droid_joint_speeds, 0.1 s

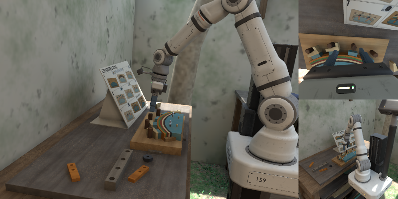R joints 114 23 111 8 40 -42, -132 -471 138, 3 -13 -99, -98 -21 0, 70. Torso joints 469. Base. Camera 963 -255 457, -95 -20 -25, -23 97 7

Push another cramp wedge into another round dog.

[0.41, 0.27, -0.48, -0.02, 0.16, 0.18, 0.36, 0.000, 0.000, 0.000, 0.00]
